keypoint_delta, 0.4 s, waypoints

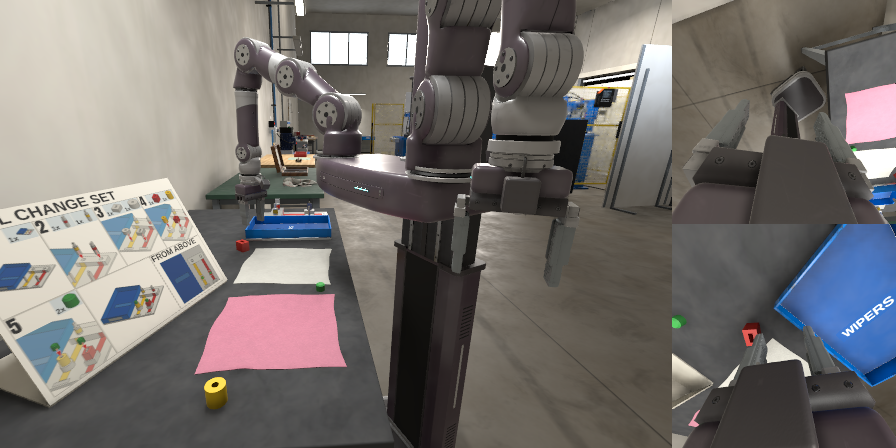R -279 309 1060, 0 100 1, 57 0 82, 54. L 207 166 369, 0 100 -1, -93 0 36, 94. Base. Camera 1236, 0 29 96, 100 -1 0

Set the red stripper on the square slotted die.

R469525441494500504506501495 L500500499499500501499501501 B500500500
